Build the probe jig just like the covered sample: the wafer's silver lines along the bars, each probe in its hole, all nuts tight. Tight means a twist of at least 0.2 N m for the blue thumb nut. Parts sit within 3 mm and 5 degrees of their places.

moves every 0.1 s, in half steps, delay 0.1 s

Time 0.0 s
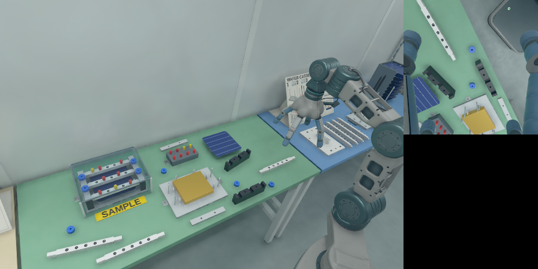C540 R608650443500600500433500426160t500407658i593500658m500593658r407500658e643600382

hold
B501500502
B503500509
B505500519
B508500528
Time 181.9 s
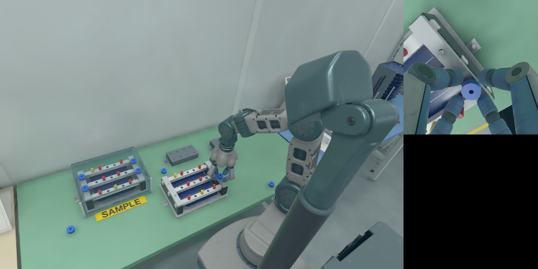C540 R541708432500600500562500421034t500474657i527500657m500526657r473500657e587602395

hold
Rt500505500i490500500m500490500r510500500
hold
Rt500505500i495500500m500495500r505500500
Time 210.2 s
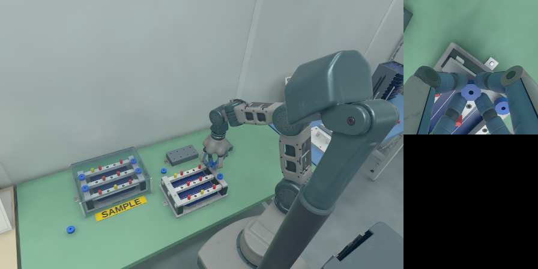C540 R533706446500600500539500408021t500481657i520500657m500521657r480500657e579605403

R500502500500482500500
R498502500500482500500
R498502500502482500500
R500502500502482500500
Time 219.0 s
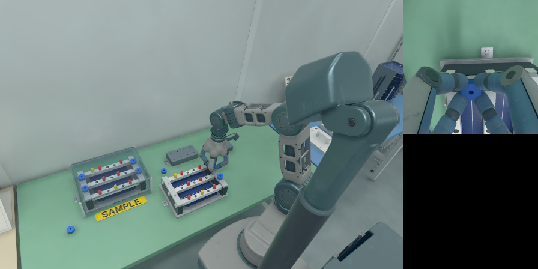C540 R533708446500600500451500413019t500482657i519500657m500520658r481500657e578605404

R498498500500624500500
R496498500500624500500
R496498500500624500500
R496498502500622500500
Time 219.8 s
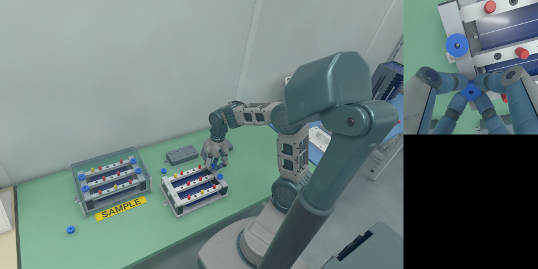C540 R533708445501600500426501567019t500482657i519500657m500520658r481500657e577605404

R497498504500624502500
R499496504500622500500
R499496504500622500500
R499498504500624500500e504504500
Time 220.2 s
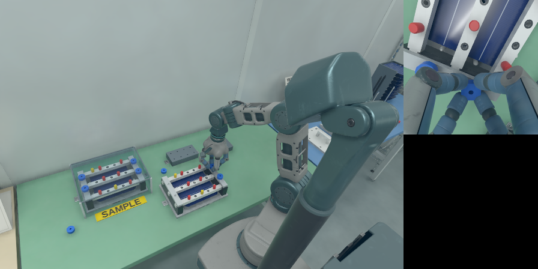C540 R533708445501600499495501600019t500482657i519500657m500520658r481500657e577605404

R499496504502624500500
R498496502502624500500
R498498502500624500500
R500496502500624502500
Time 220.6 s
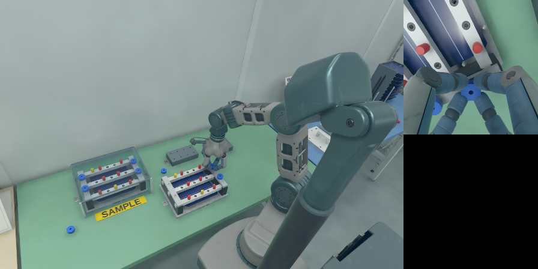C540 R533708445501600499575500566019t500482657i519500656m500520658r481500657e577605404

R500496502502624502500
R500496502502624500500
R500496502500624500500
R500496502500600500500
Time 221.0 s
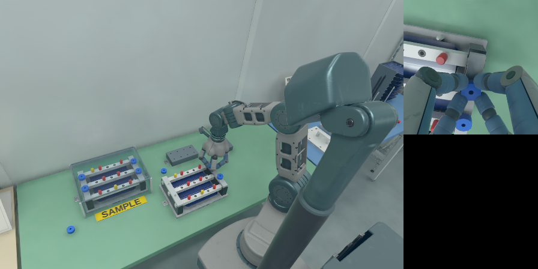C540 R533708446500600500598500482019t500482657i519500657m500520658r481500657e577604404

R500496502500556500500e506506499
R500496500500522500500
R500496500
hold
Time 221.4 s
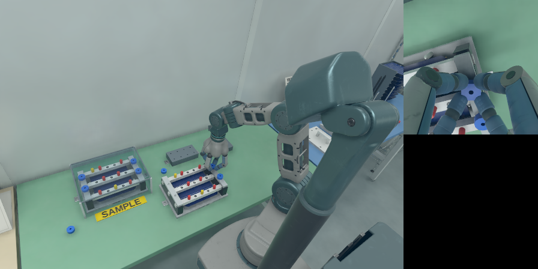C540 R533708446500600500585500447019t500482657i519500657m500520658r481500657e577605404

hold
Rt500511495i484500492m500482492r516500492
R500496500500492500500t500501500i501500500m500501500r501500500
R500496500500450500500t500498500i502500500m500502500r498500500
R500496500500404500500t500496499i504500499m500504499r496500499
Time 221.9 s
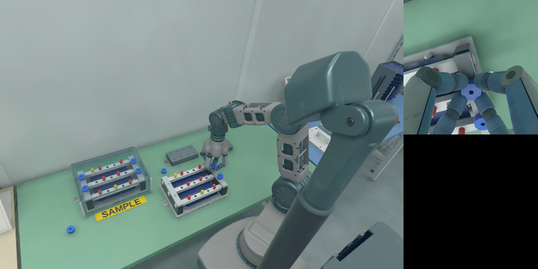C540 R533708446500600500588500453022t500481658i521500657m500522659r479500658e577605404

R500498500500382500500t500493499i505500499m500505499r494500499
R502500500500378500500t500493500i506500500r494500500
R502500500500376500500t500496501i503500501
R500500500500376500500m500501500r499500501
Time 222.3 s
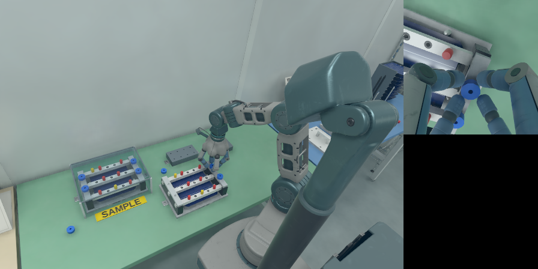C540 R533708446500600500597500524033t500475657i525500656m500526658r474500657e577605404

R498500500500376500500
R500500500500376500500m500499500r501500500
R500500500500376500500
R500500500500378500500
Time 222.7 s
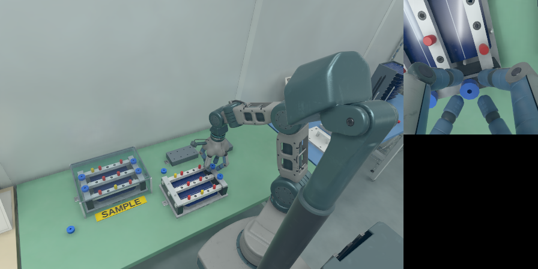C540 R533708446500600500531500595035t500473658i526500657m500527658r473500658e578604404

R500500500500378498500
R500500500500376498500e504506498
R500500500500376500500
R502500498500378500500
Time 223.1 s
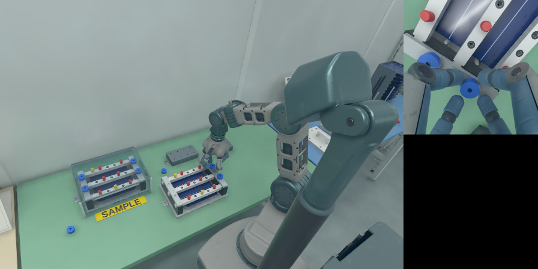C540 R533708446500600500455500589034t500473658i526500657m500526658r473500657e578605404

R498500500500378500500
R498500500500376498500
R500498500500376500500
R500500500500378500500
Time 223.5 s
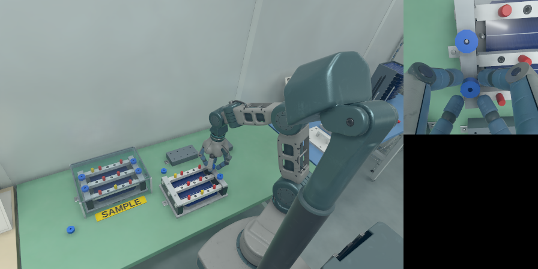C540 R533708446500600500402500520034t500473658i526500657m500526658r473500657e578605404

R500500500500378500500
R500500500500376500500
R500500500500376500500
R500500500502378500500
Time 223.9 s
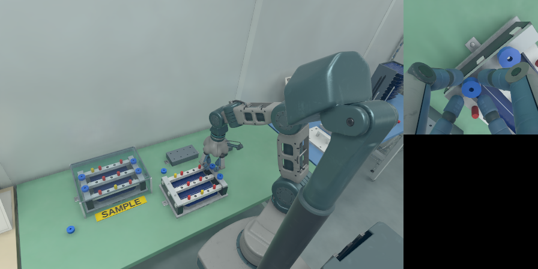C540 R533708446500600500423500436034t500473658i526500657m500526658r473500657e578605404

R500502500502378500500e504508498
R500502498500376500500
R502500498500376500500
R500500500500384500500
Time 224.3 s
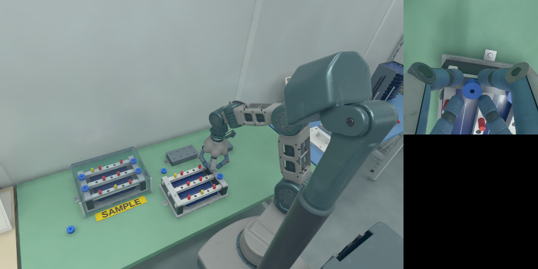C540 R533708446500600500514500401034t500473658i526500657m500526658r473500657e578606404

R500500500500422500500
R500500500500462500500
R500500500
hold
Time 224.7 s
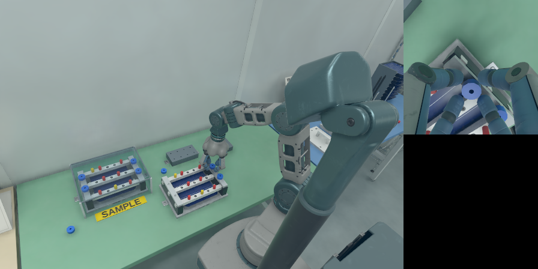C540 R533708446500600500558500418034t500473658i526500657m500526658r473500657e578606404

hold
Rt500505500i490500500m500494500r510500500
hold
Rt500505500i495500500m500494500r505500500
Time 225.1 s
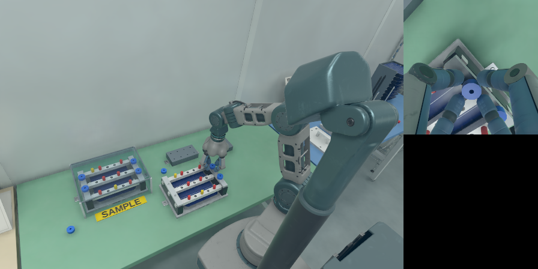C540 R533708446500600500558500419029t500476658i522500658m500524658r477500658e578606404

Rt500505500i501500500m500499500r500500499
Ri497500499m500498499r503500499
Rt500508496i484500493m500485493r515500493
Rt500515491i472500485m500473485r527500486
Rt500520488i465500478m500466479r534500479
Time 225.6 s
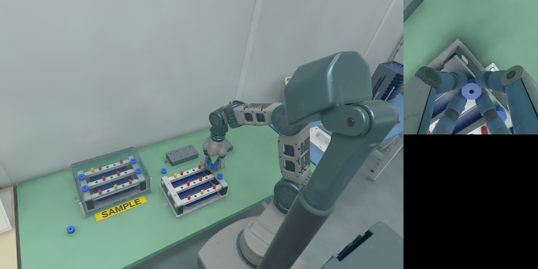C540 R533708446500600500558500419022t500481657i521500658m500522658r480500658e578606404

R500500500500526500500
R500498500500574500500
R500498500500610500500t500518489
R500498500502622500500
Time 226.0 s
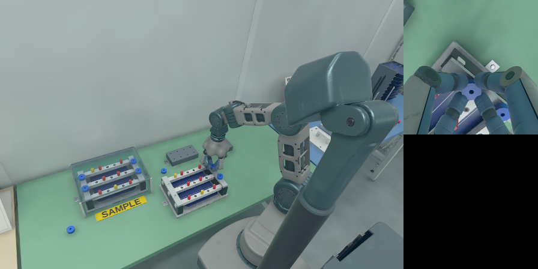C540 R533708446500600500527500404020t500482656i520500658m500520657r481500657e578605404

R498498500502622500500
R498498500500622500500
R498498500500624502500e506504497
R498498500500624500500
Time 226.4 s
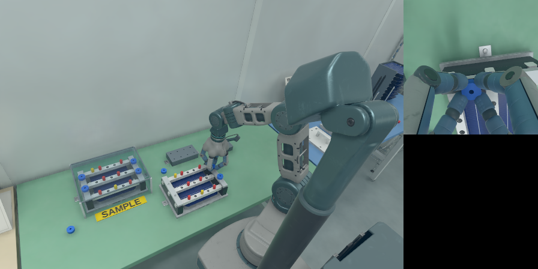C540 R533708446500600500452500412020t500482656i520500658m500520657r481500657e577605404

R498498500500624500500
R498498500500624500500
R498498500502622500500
R498498500500622500500
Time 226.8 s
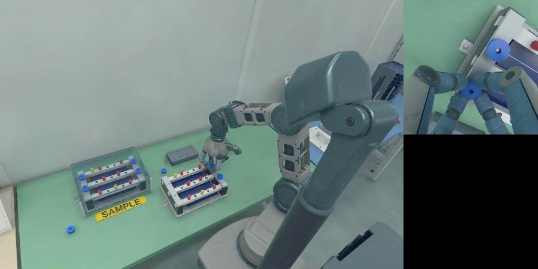C540 R533708446500600500400500495020t500481656i520500658m500520657r481500657e578605404

R496498500500624500500
R496498502500624500500
R496498502500624500500
R498498502500624500500e504504500
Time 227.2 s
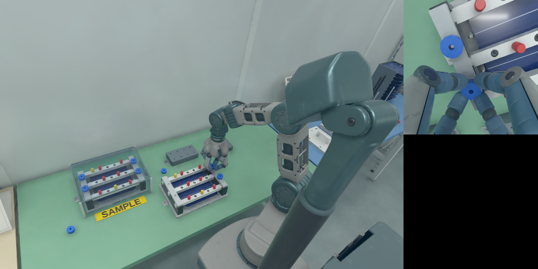C540 R533708446501600500426501567020t500481656i520500658m500520657r481500657e577605404

R498498502500622500500
R498498502502622500500
R498498502500624500500
R498498502500624502500
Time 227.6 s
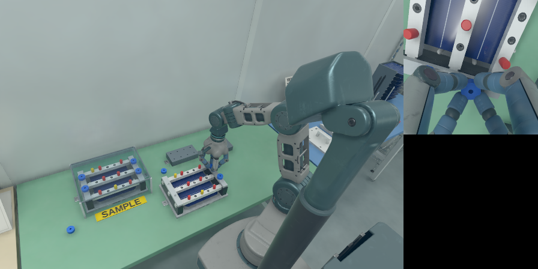C540 R533708445501600499517500599019t500481656i519500658m500519657r481500657e577605404

R498498502502624502500
R498498502502624500500
R498498502500624500500
R498498502500624500500e506504497
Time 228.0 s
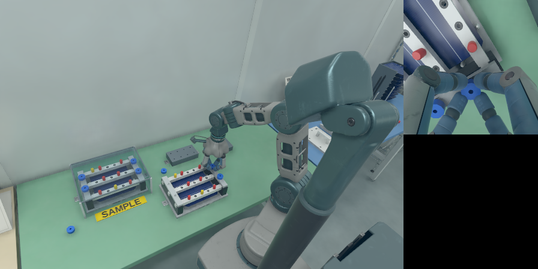C540 R533708445500600500588500548019t500481656i519500658m500519657r481500657e577604404

R498496502500624500500
R498496502502622502500
R498498502500598502500
R500496502500558502500
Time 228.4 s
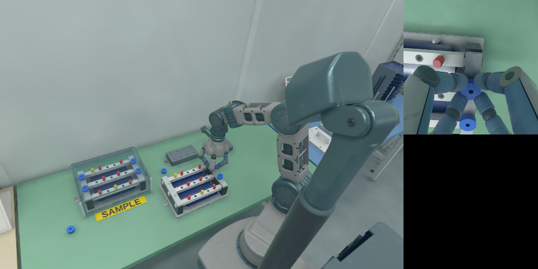C540 R533708446500600500596500472019t500481656i519500658m500520657r481500657e577605404

R498496502500524500500
hold
hold
Rt500514493i474500484m500476486r525500485
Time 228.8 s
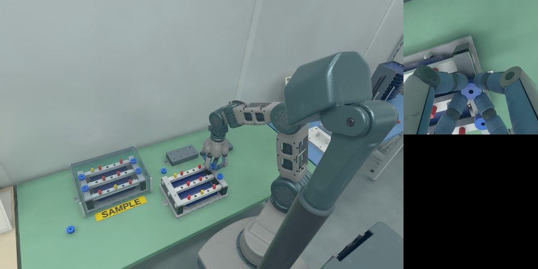C540 R533708446500600499585500447019t500481656i519500658m500520657r481500657e577605404

R498496502502490500500t500505498i491500496m500491496r509500496
R500496502502448500500t500499500i501500500m500501500r499500500
R500498502500404502500t500497500i503500500m500503500r497500500
R500498502500380502500t500495500i504500500m500504500r496500500
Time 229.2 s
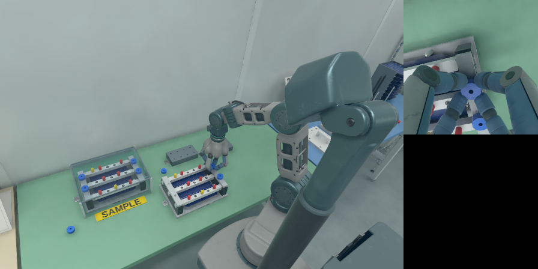C540 R533708446500600500595500469023t500480657i521500658m500522658r479500658e577605404

R500498500500376500500m500503499r497500499
R500500500500376500500t500499500
R500500500500376500500t500500499i503500500r498500500
R502500500500376500500t500499500m500501500r498500500
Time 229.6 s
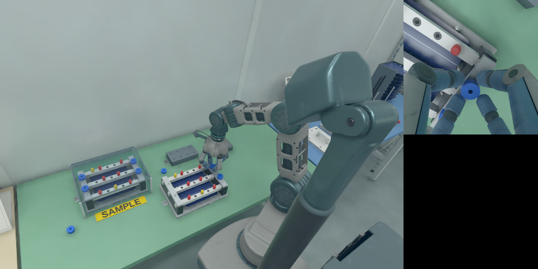C540 R533708446500600500589500545030t500476657i524500658m500525657r476500657e577604404

R500500498500376498500
R500500500500376498500t500498501i501500499e504506498
R500500500500376500500
R502500500500378500500t500499501
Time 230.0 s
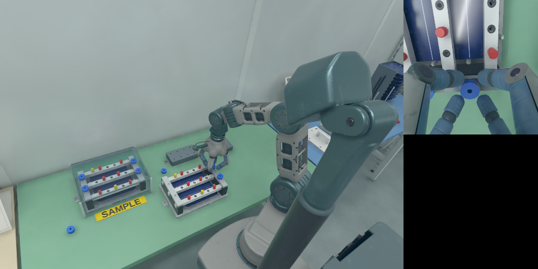C540 R532708446500600500519500598032t500475656i526500658m500526657r474500657e577605404

R498500500500378500500
R498500500500378500500
R500500500500376500500
R500500500500376500500
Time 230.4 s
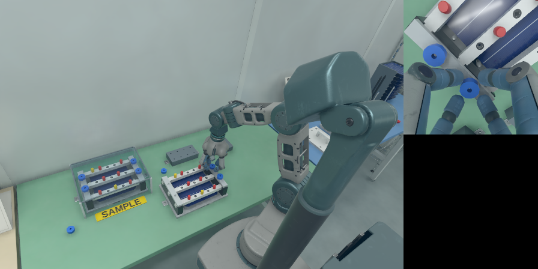C540 R533708446500600500436500577033t500474657i527500657m500526657r474500657e578605404

R500500500500376500500
R502500500500378500500
R500500500500378498500
R498500500502378498500
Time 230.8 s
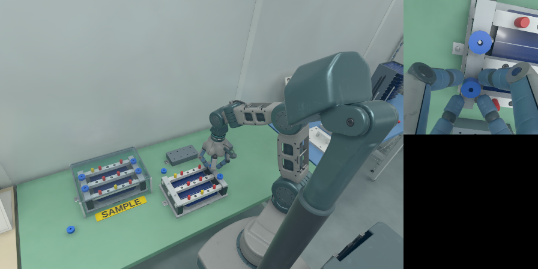C540 R533708446500600500400500497033t500474657i527500657m500526657r474500657e578605404

R500500500502376500500
R502500498500376500500e506506497
R500500500500376500500
R500500500500378500500
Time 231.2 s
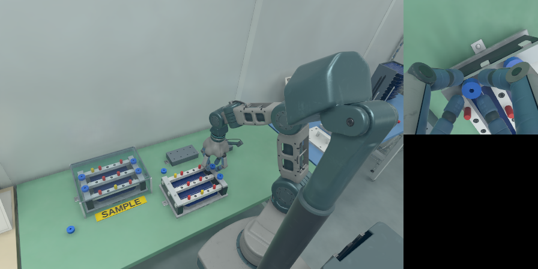C540 R533708446500600500440500420033t500474657i527500657m500526657r474500657e578605404

R498502500500378500500
R500502500500376500500
R502500500500384500500
R500500500500422500500
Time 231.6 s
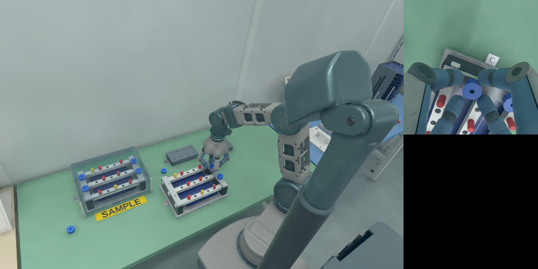C540 R533708446500600500525500403033t500474657i527500657m500526657r474500657e578605404

R500500500500464500500
R500500500500488500500
hold
hold
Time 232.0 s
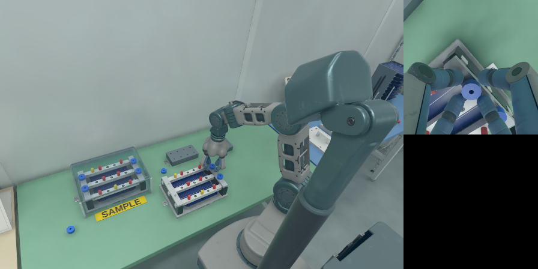C540 R533708446500600500559500419033t500474657i527500657m500526657r474500657e578605404

Rt500505500i495500500m500495500r505500500
Ri490500500m500491500
Rt500505500m500496500r505500500
Rt500505500i495500500m500501500r505500500
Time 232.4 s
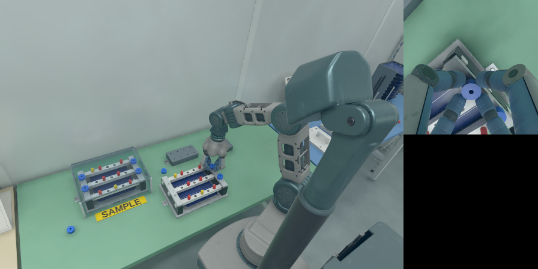C540 R533708446500600500559500419025t500478658i521500658m500522658r478500658e578605404

Rt500503500i498500499m500498499r501500500
Rt500507496i486500493m500485493r513500494
Rt500514491i474500485m500472485r524500486
Rt500520488i467500479m500465479r532500480
R500500500500508500500t500514493i475500486m500474486r524500487
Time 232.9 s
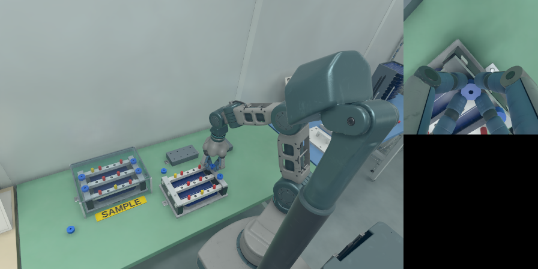C540 R533708446500600500559500419021t500481657i520500657m500521657r480500657e578605404

R498498500500550500500t500512494i477500487m500477488r521500488
R498498500502596500500
R498498500502618500500t500513493i475500486m500475486r523500487e503504496
R498498500500622502500t500515492i472500484m500472484r526500485
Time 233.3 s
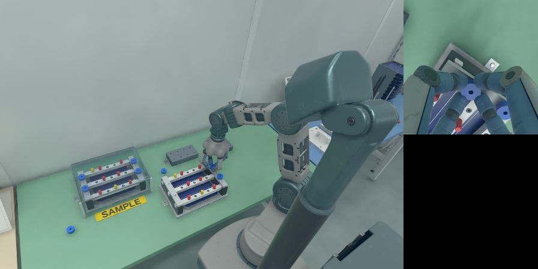C540 R533709446500600500527500404020t500481656i519500657m500520657r480500657e577605404

R498498500500624502500t500517490i470500480m500469481r528500482
R498498500500624500500t500518490i468501480m500468480r530501481
R498498500500624500500
R498498502500624500500
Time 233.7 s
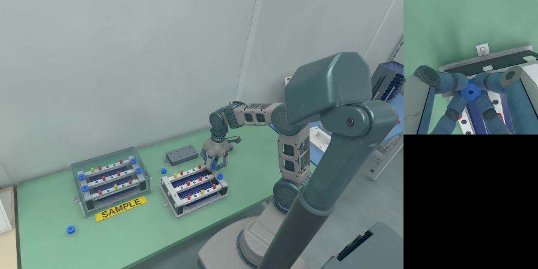C540 R533709446500600500442500418019t500481656i519500657m500520657r481500657e578605404

R498498502502624500500
R498498502502624500500
R498498502500624500500
R498498502500624500500e500506502
